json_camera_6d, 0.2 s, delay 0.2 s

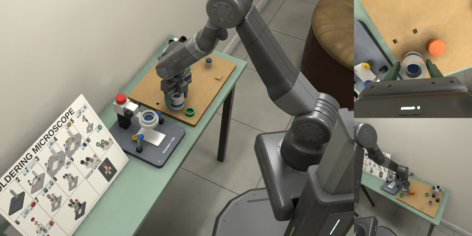R -2 -70 1612, 1 63 77, 76 -51 41, 70. Base. Camera 1236, -1 -64 -77
{"arm": {"position": [-0.002, -0.070, 1.612], "rotation": [-0.655, -0.579, 0.486, 0.755, -0.512, 0.409], "gripper": 0.070}, "base": [0.000, 0.000, 0.000]}

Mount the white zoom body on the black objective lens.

{"arm": {"position": [-0.002, -0.071, 1.613], "rotation": [-0.655, -0.579, 0.485, 0.755, -0.512, 0.409], "gripper": 0.046}, "base": [0.000, 0.000, 0.000]}
